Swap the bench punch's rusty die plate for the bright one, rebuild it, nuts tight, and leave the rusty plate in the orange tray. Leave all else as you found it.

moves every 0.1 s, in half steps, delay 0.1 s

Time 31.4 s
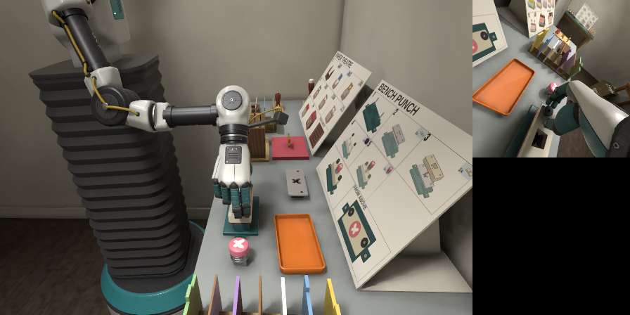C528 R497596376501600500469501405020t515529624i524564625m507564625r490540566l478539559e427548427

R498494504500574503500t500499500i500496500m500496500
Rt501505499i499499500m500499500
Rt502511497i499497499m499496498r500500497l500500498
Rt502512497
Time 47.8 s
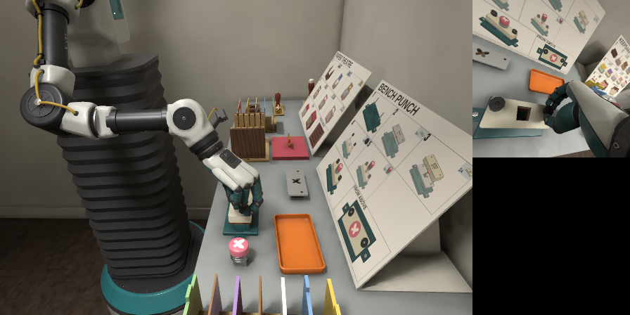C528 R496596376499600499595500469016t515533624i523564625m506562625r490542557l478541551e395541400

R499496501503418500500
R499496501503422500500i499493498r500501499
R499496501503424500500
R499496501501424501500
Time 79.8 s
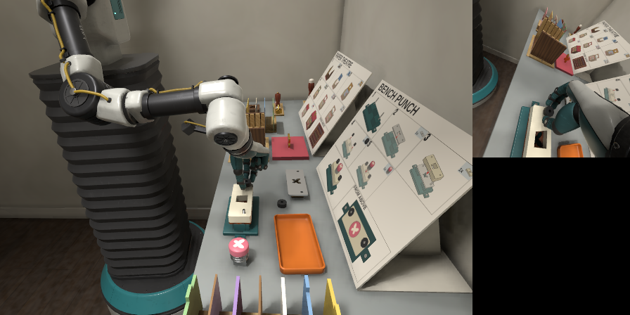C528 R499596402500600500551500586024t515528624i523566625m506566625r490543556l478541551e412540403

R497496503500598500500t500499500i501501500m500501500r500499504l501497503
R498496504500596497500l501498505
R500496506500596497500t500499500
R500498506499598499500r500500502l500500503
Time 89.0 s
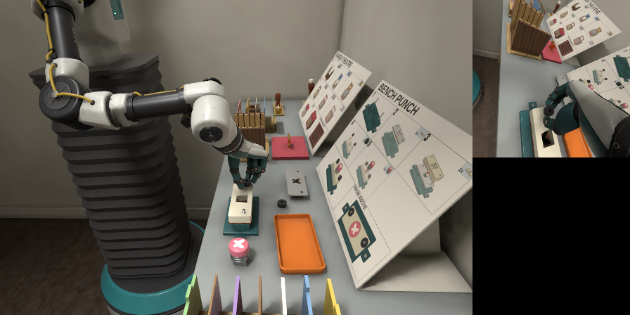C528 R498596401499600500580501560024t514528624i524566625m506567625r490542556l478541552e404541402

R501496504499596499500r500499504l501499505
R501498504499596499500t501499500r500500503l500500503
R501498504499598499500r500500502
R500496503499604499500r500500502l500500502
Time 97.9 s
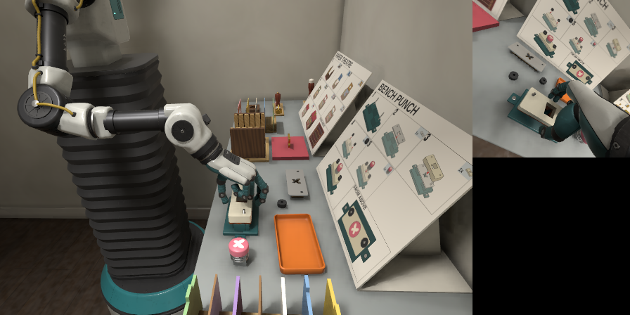C528 R495601389500600500600500490062t515509624i524585625m507585625r490540566l479538559e393544405

Ri500487500m500488500
Rt500502500i499499500m500499500
Rt501511499i499497500m500498499r500500498l500501499
Rt502521496i499492499m499493498r500500497l501500497
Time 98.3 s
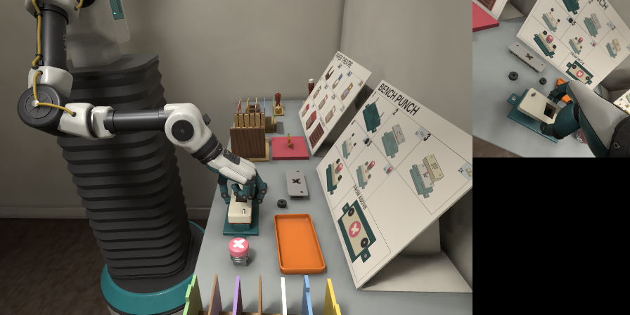C528 R495601389500600500600500490048t515516624i524578625m507578625r490540566l479539559e393544405

Rt502525494i499489498m499490497
Rt502523495i499488498r500500497l501501497
Rt502525494i499485497m500486496r500500497l501501497
hold
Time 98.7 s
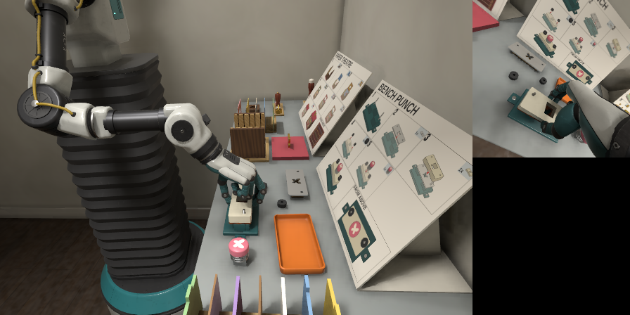C528 R495601389500600500600500490045t515518624i524578625m506578625r490540562l479540555e393544405

Rr500500497l500500498
hold
Rt502526494m499487497r500501497l500500498
hold
R503498503
Rr499501498l500501499
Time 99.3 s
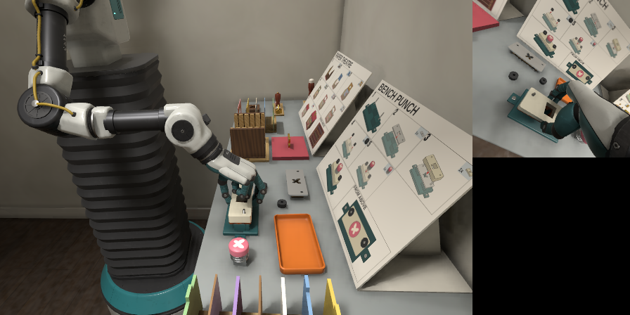C528 R495601389500600500600500490045t515518624i524577625m506577625r490541558l479540552e393544405

hold
hold
R501488501
R501478501m500488497r500502499l500501499
R501472501
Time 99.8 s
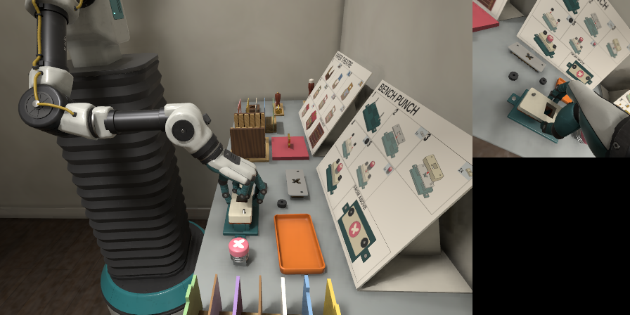C528 R496600389500600500600500490045t515518624i524577625m506577625r490542557l479541551e393544404

R500470503
R500470503
R500468503
R500462506
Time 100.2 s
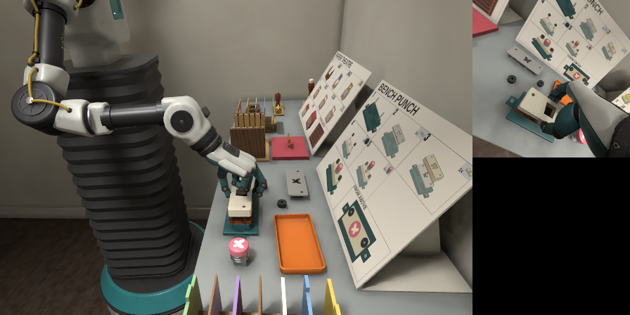C528 R496595389500600500600500490045t515518624i524577625m507577625r490543556l478542550e392541401

R500454514
R500460547
R498474582
R498486607
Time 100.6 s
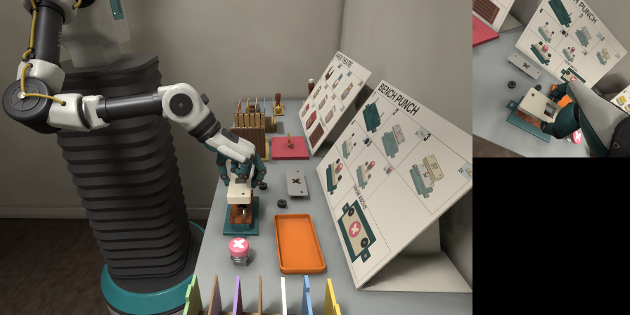C528 R496588394500600500600500490045t515518624i524577625m507577625r490543556l478542550e391543403

R496492614
R496496614
R496500612
R498514605
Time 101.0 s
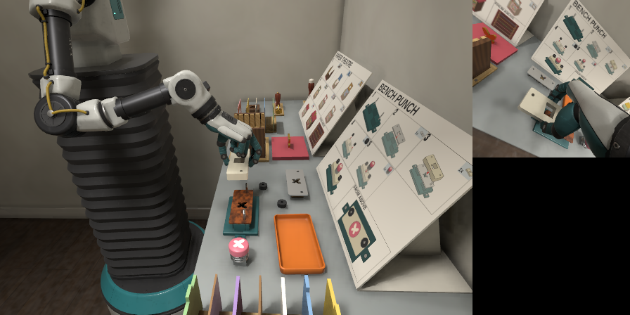C528 R495587417500600500600500490045t515518624i524577625m507577625r490543556l478542550e393556426

R496532595
R497564564
R499584531
R498584507
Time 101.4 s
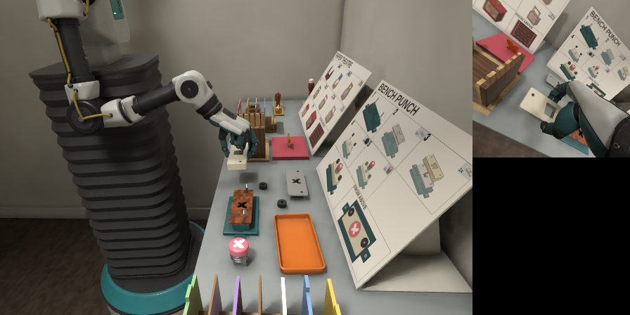C528 R494596432500600500600500490045t515518624i524577625m507577625r490543556l478542550e393560445

R499566501
R500542500
R499526501t501520496i499490499m500491498
R500512503t500507499i500496499m500497499
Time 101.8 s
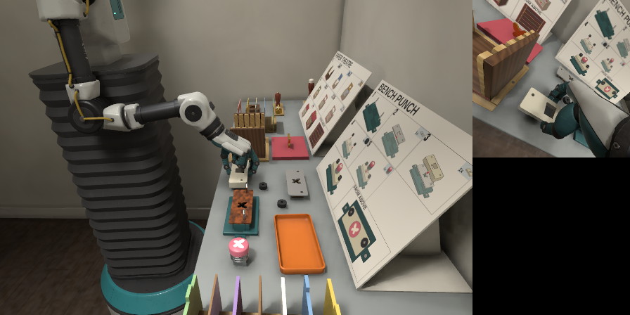C528 R494608432500600500600500490045t515518624i524577625m507577625r490543556l478542550e392560447

Rt500499500i500501500m500501500
Rt500497500i500503500m500503500
Rt500495500i500505500m500505500
Rt500493500i500507500m500507500r500498504l501498502
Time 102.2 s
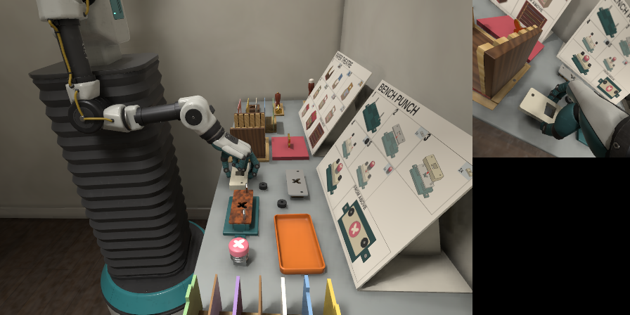C528 R494609432500600500600500490050t515515624i524579625m507580625r490543556l478542550e392560447

Rt500495500i499504500m500504500r500499503l500498505
Ri499501500m499501500r500498507l500499504
R500486503r500499504l500499506
R500466503t500501500
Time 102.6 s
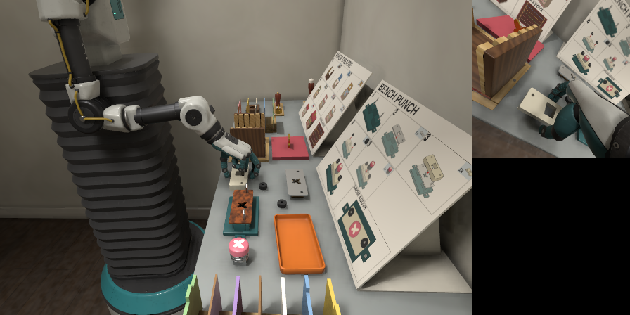C528 R494609432500600500600500490060t515510624i524584625m506584625r490541561l478540555e392560447

R500438500r500500502l501499504
R502412496r500500502
R502410473i500499500m500499500r500499503
R503432439r500500502
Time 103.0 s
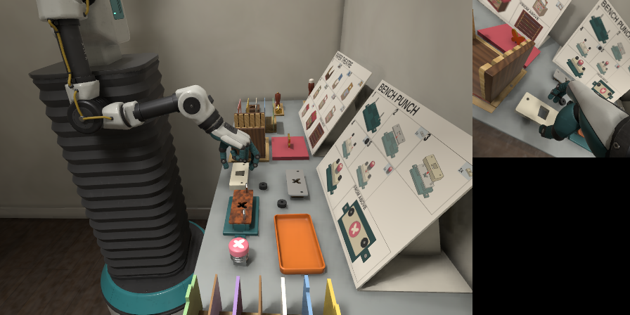C528 R494597432500600500600500490059t515510624i524583625m506584625r490541564l479539559e393560443

R502464410500500500500r500500502
R504484394r500500501
R502494390499500499500
R502494390
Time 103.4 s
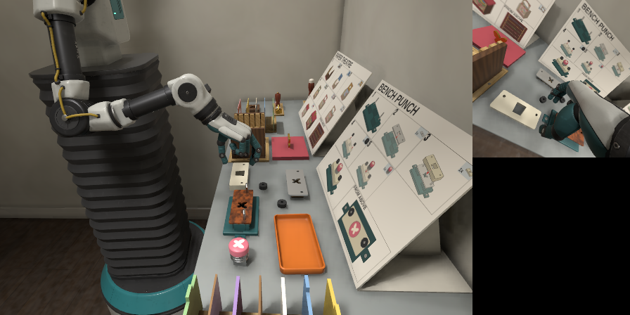C528 R495590414500600500600500490058t515510624i524583625m506583625r490540566l479539559e391552417

R502500395
R504506402500500497500
R503516425
R501526455
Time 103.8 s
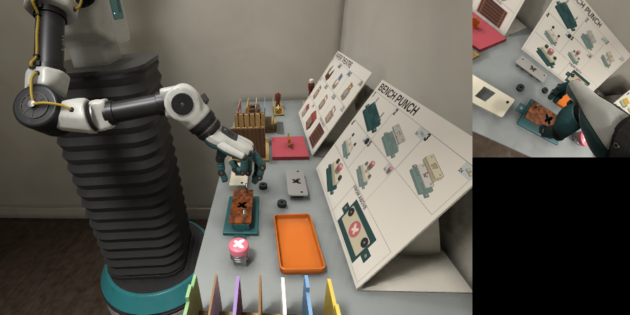C528 R495591393502600500600498491058t515510624i524583625m506583625r490540566l479539559e391541401

R500524483
R500512497
R501500501
hold
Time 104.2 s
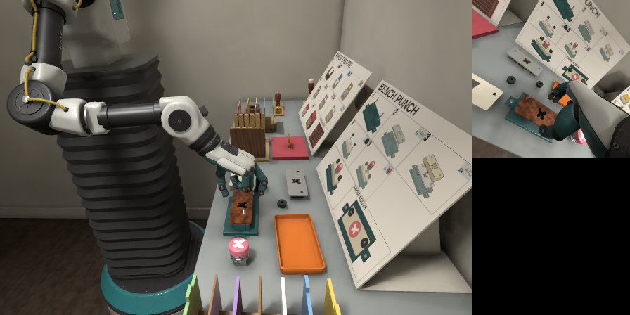C528 R495595389502600500600498491058t515510624i524583625m506583625r490540566l479539559e391541401

hold
R500512503
R500524503499498501500
R500532503
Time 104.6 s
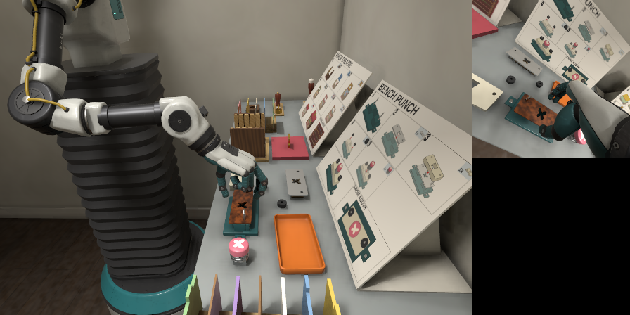C528 R495597389502600500600498491058t515510624i524583625m506583625r490540566l479539559e392543403

R500528503
R500528503
R500522503
hold
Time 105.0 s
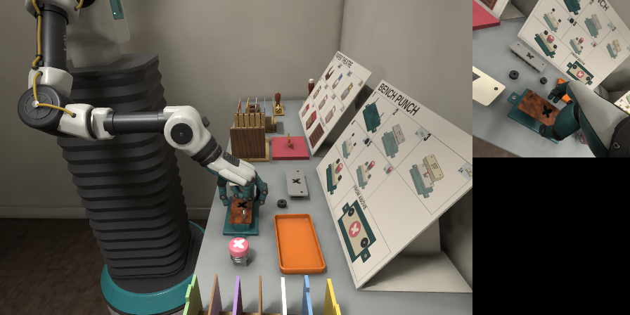C528 R495603389501600499600499492058t515510624i524583625m506583625r490540566l479539559e393545407

hold
hold
Rt500506500i500494500m500494500
Rt500502500i500499500m500499500
Rt501510499i500495500m500496499r500500498l500501499
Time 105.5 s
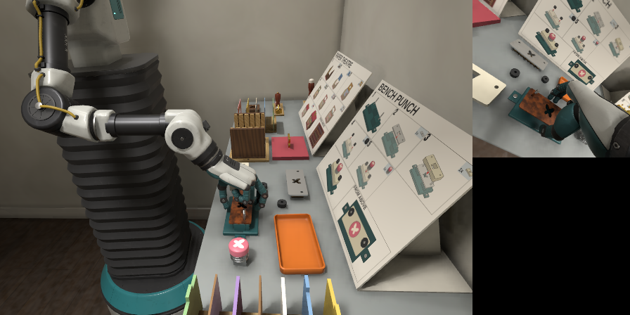C528 R496604389501600499600499492053t515513624i524580625m506580625r490540566l479539559e393546407

Rt500504500i500495500m500495500r500499500l500501500
Rt500504500i500495500m500495500r500500501
Rt500501500i500499500m501500500r500500501l500500501
Rt501511499i500497500m500498499r500501499l500500499
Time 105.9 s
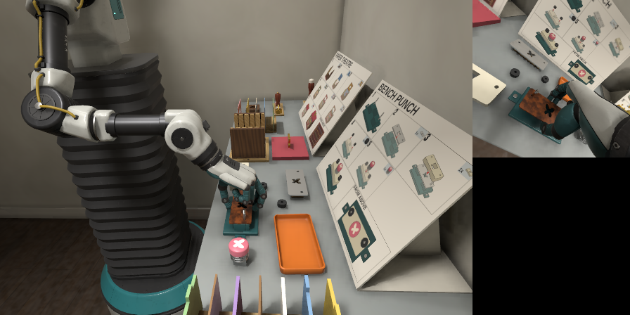C528 R496604389501600499600499492048t515515624i524577625m506577625r490540566l479540559e393546407

Rt502520496i499493499m500494498r500500497l500500497
Rt502524495i499489498m500490497l501500497
Rr500500497l501501497
R501498501t501523495i499487498m500488497r500500497l501501498
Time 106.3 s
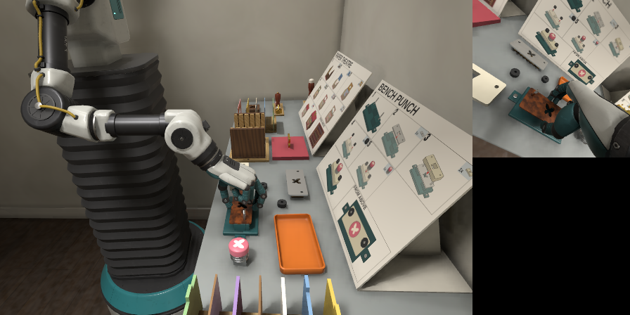C528 R495604389501600499600499492045t516518624i524577625m507577625r490540562l479540556e393546407

Rr500500497l501501498
Rm499489498r500500497l500500498
Rr500500497l500500498
R500492503
R500482503r500501497l500501498
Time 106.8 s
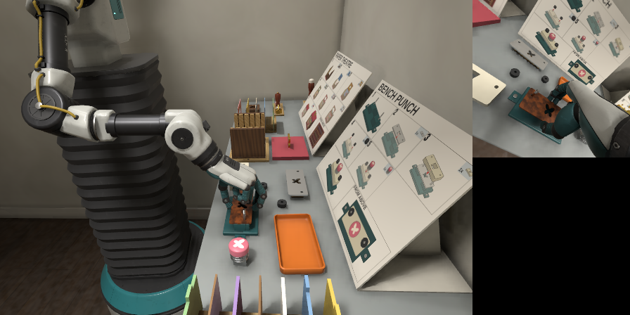C528 R495604389501600499600499491045t515518624i524577625m506577625r490540559l479541553e393546407

R501474501
R501470501
R500470503
R500468503t502524495r499501499l500500499
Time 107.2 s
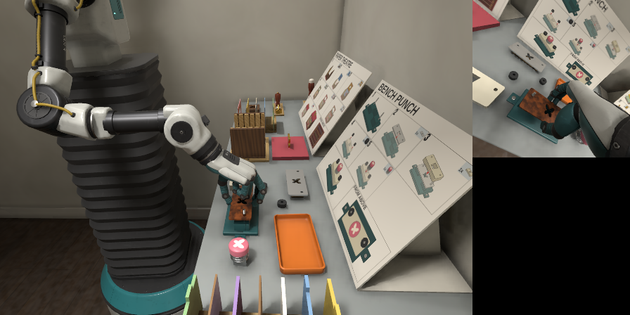C528 R496600389501600499600498491045t515517624i524577625m506577625r490541557l478541552e392544404

R500466503
R499464501
R510460493500500497500r500502499
R526458478497498494500
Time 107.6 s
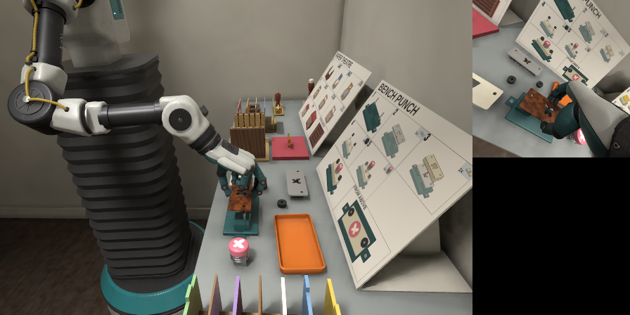C528 R496593389502600499600498492045t515517624i524577625m506577625r490542556l478541551e391541400

R548462460495496489500
R566478445492496486500
R579490432491496481500
R584496431489496480500
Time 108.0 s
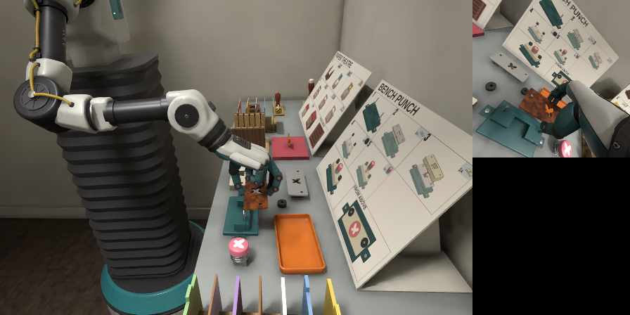C528 R508589378511599495599489494045t515517624i524577625m506577625r490543556l478541551e401540400

R579502432489496480500
R572508439489496480500
R556516452490496484500
R530526474
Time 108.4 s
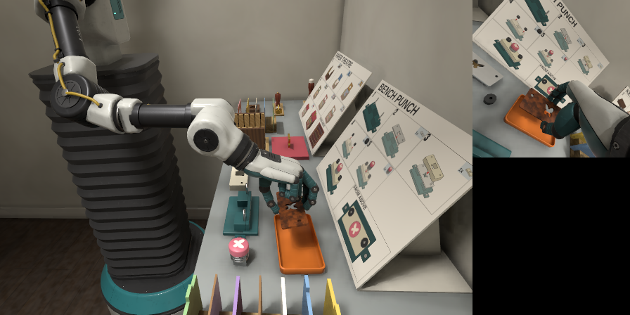C528 R522591366522597490597477498045t515517624i524577625m506577625r490543556l478541551e413539403

R512524489
R500512500499500499500
hold
hold
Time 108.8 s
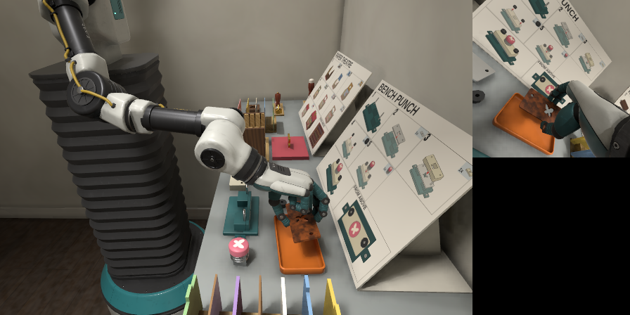C528 R525595363525596488597475499045t515517624i524577625m506577625r490543556l478541551e421539406

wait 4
R497494503
hold
hold
R496516504
R496536504
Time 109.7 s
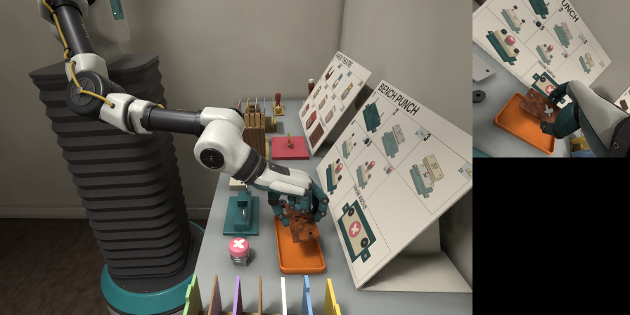C528 R525596363525596488597475499045t515517624i524577625m506577625r490543556l478541551e421539406

R497548506
R500538503
R498530504
R498522504t502518497i499491499m500492498
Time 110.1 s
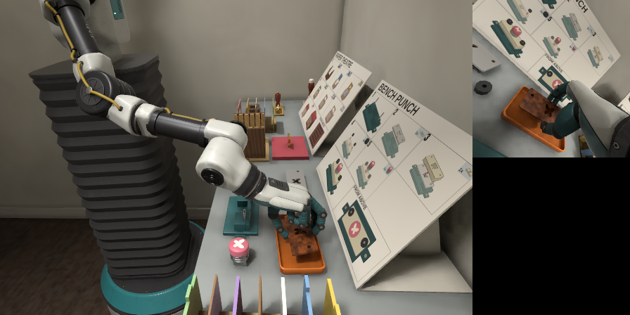C528 R525605363525596489597475499045t515517624i524577625m506577625r490543556l478541551e425539409

R497510503t501506499i500497499m500497499
R499498501t500499500i500501500m500501500
Rt500497500i500503500m500503500
Rt499495500i500505500m500505500
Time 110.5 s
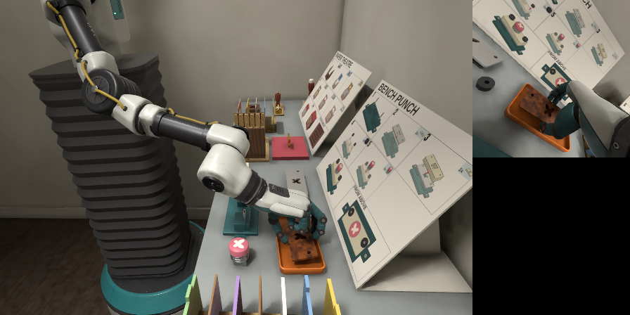C528 R525607363525596488597475499048t515515624i524578625m506578625r490543556l478541551e427538410

Ri500503500m500503500r500499501l500500501
Rm500502500r500498504l500499504
Rt500499500l500499503
R497484503
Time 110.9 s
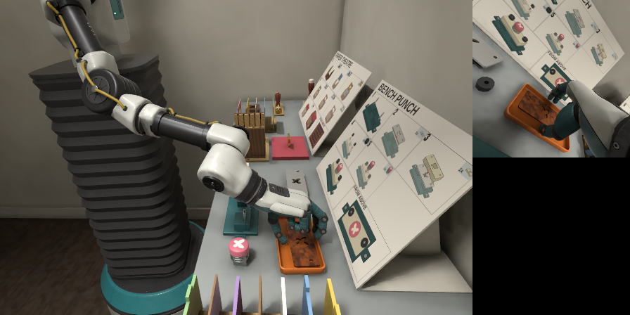C528 R525607363525596488597475499055t515512624i524582625m506582625r490541559l478541554e427538410

R497462503t500499500r500500502l500500502
R498436507t500499500i500501500m500501500r500499505
R500414517
R503420544501500504500r500499504l501500502
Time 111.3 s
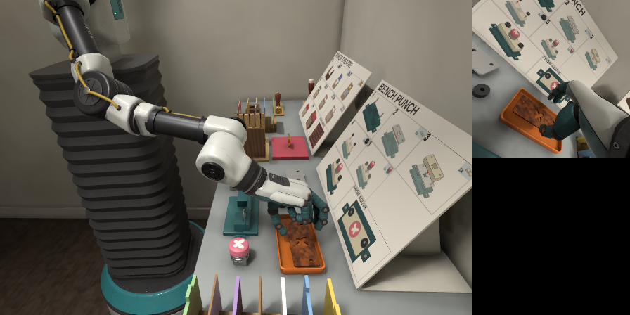C528 R525597364525596488597475499056t515511624i524582625m506582625r490540563l478541556e421539407

R510446577505502509500r500500502
R516476604508504514500r500500502
R519490612508504514500l500500502
R520494614508504514500
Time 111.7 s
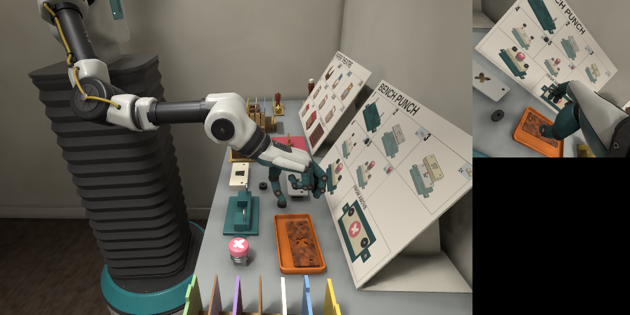C528 R527590382517598492598483496057t515511624i524582625m506583625r490540566l478540557e420544413

R519496612508504514500
R516496612507504513500l500499501
R515496611507504513500
R515508605507504513500
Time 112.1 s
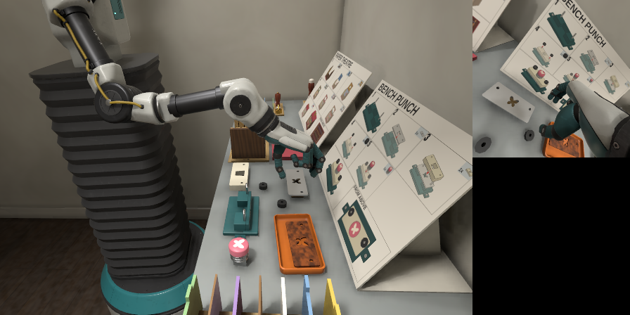C528 R531590404508600497599492493057t515511624i524582625m506583625r490540566l478540559e426549428

R515526588505502511500l501499501
R508542564504502510500
R504542533l501500500
R500528508
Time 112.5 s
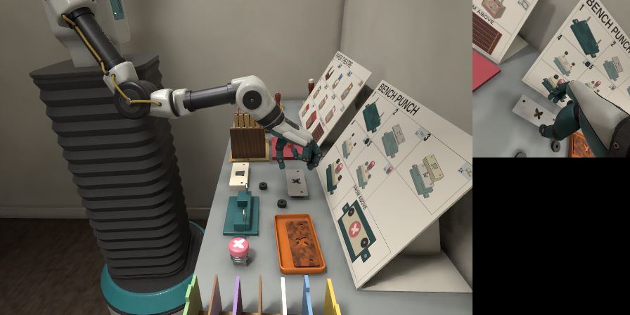C528 R533597417501600500600499491057t515511624i524582625m506583625r490540566l479539560e431550438

R497512500
hold
hold
hold
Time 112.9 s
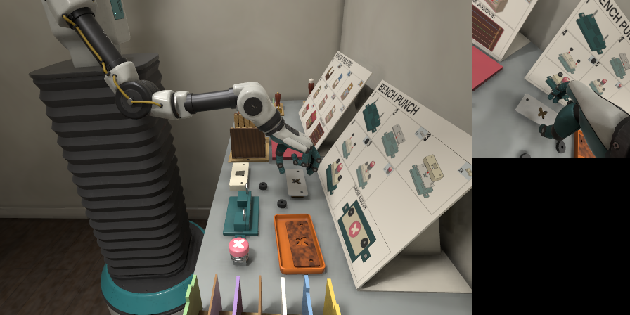C528 R533599417501600500600499491057t515511624i524582625m506583625r490540566l479539560e431550438

R499510501
R500522500
R500530500
R500528500
R499526501
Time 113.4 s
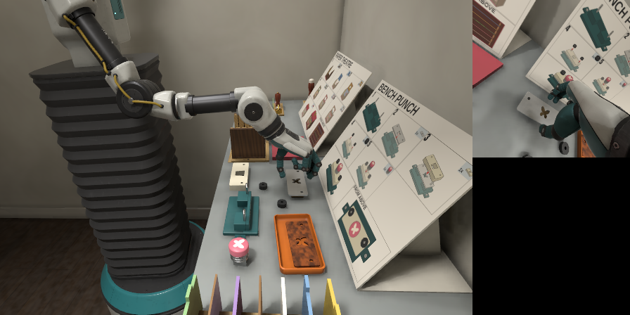C528 R533604417501600500600499491057t515511624i524582625m506583625r490540566l479539560e432549439

R497520503
hold
hold
hold
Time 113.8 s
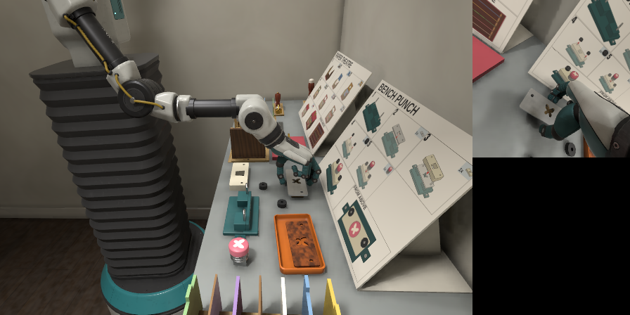C528 R533608417501600500600499491057t515511624i524582625m506583625r490540566l479539560e432549439

R499498501t500511500i500489500m500489500
Rt500506500i500497500m500497500r500500499
Rt500504500i500496500m500497500r499500500
Rt500505499i500498499m500498499r500500499
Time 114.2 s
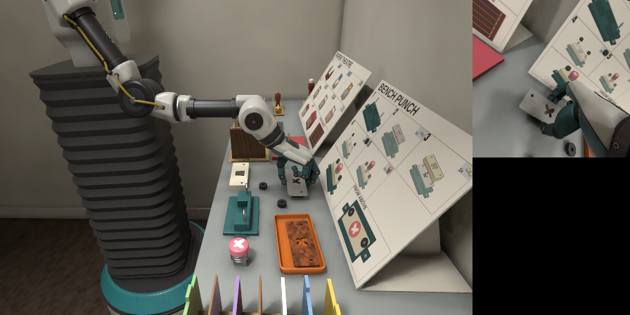C528 R533608417501600500600499491047t515516624i524577625m506578625r490540565l479539559e432549439

Rt501513498i499492499m500493498r500500498l500500498
Rt502522495i499489498m500489497r500500497
Rt502523495i499488498m500489497r500500497l501500497
Rt502523495i499488498m500488497r500500497
Rr500500497l501501498
Rr500500497l500500498
Rr500500497l500500498
R497492503
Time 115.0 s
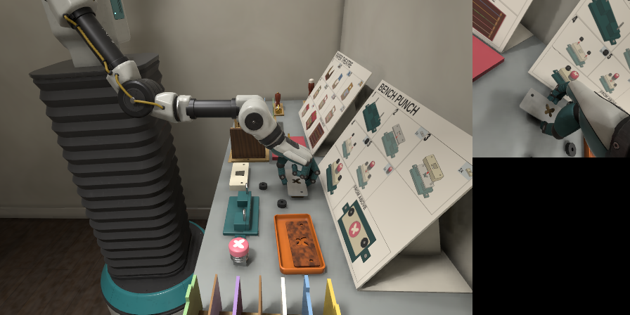C528 R533608417501600500600499491045t515517624i524577625m507577625r490540560l479540555e432549439

R497472503r500501497l500501498
R497448500
R493418496
R482406490t501523495r500501499l500501498
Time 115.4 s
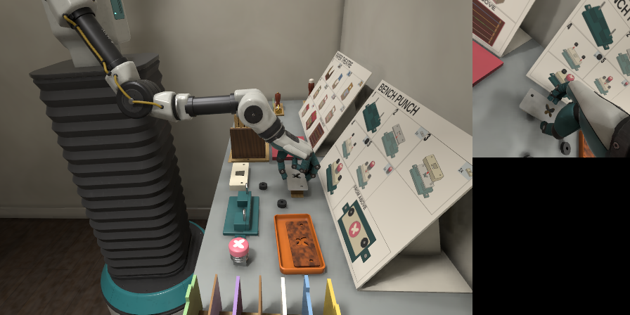C528 R533600417501600500600499491045t515517624i524577625m507577625r490541557l478541553e430550438

R455422468
R428454447
R408482433r499501499
R405490430
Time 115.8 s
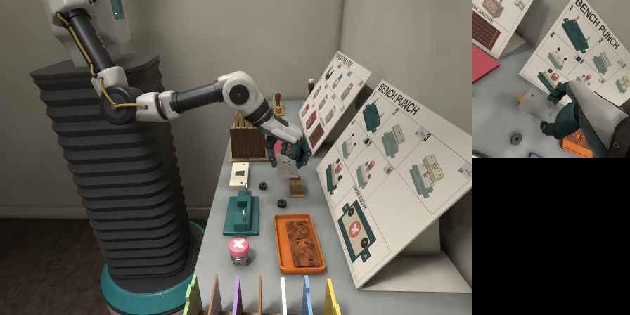C528 R521590408502600499600498491045t515517624i524577625m507577625r490542557l478541551e418551426

R407496431
R407498434
R411504439
R423510446
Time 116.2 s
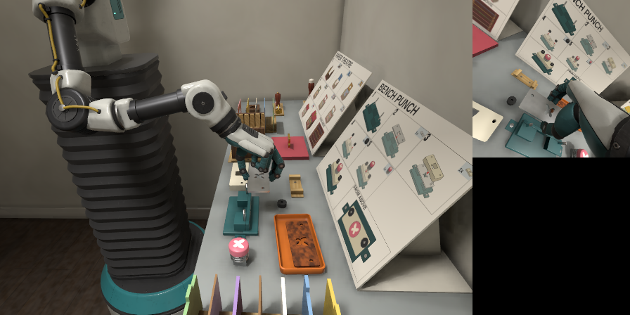C528 R502590394502600499600498491045t515517624i524577625m507577625r490542556l478541551e398546407

R448520463
R474526481
R492520497
hold
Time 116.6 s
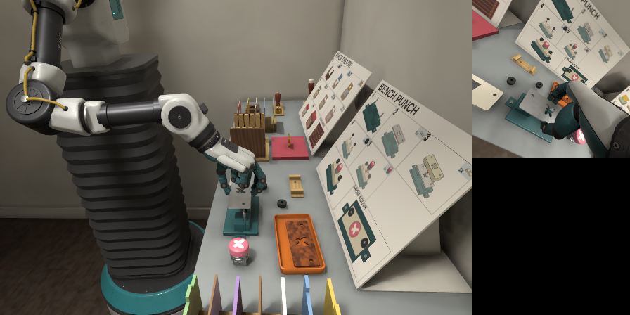C528 R495595389501600500600499491045t515517624i524577625m507577625r490542556l478541551e391541401

hold
hold
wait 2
R501496501
hold
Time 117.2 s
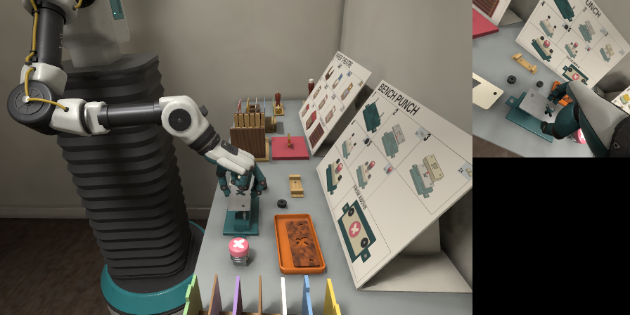C528 R495595389501600500600499491045t515517624i524577625m507577625r490542556l478541551e391541402

hold
hold
R501500501501500501500
R501504501
R501508501
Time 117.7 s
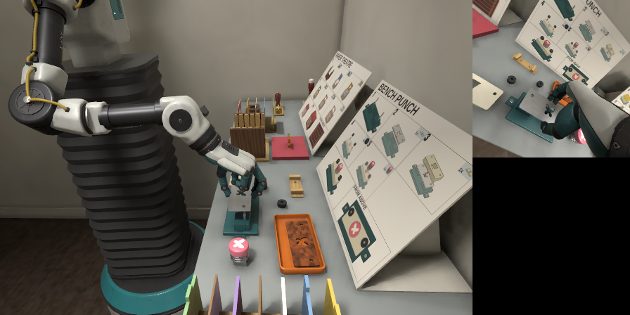C528 R496596389501600500600499491045t515517624i524577625m507577625r490542556l478541551e392542402

R500508503
R500504503
hold
hold
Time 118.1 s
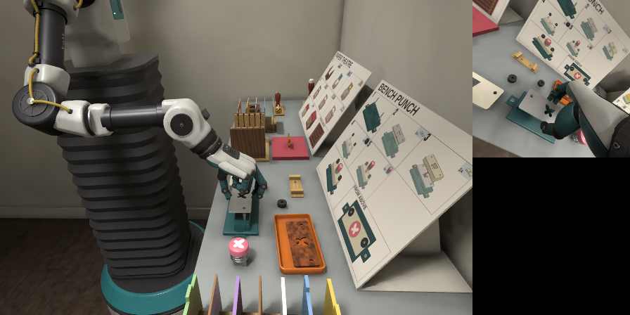C528 R496597389501600500600499491045t515517624i524577625m507577625r490542556l478541551e392543403

R497496500
Rt503523495m499489498r500501499
R497496500
hold
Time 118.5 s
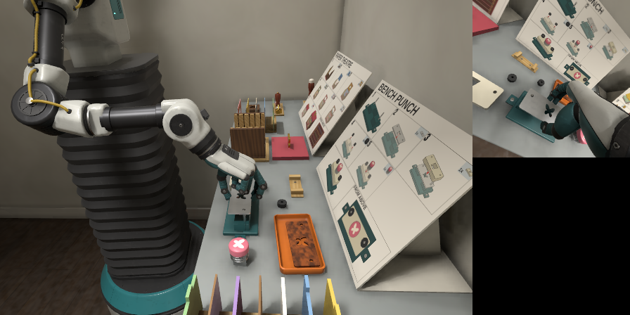C528 R495598389501600500600499491045t516517624i524577625m506577625r490543556l478541551e392542403

R500496503
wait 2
R501500504
R501506504
R501508504
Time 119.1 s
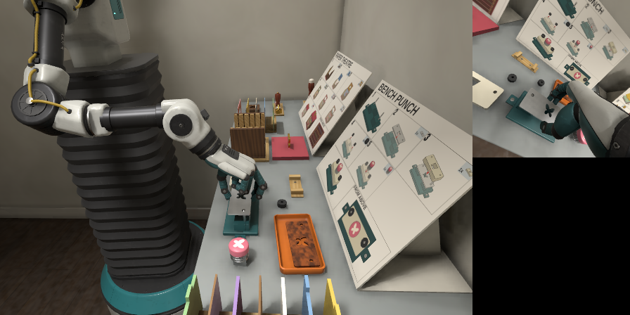C528 R496598389501600500600499491045t516517624i524577625m506576625r490543556l478541551e392543403

R501508501
hold
hold
R500496503t501523495
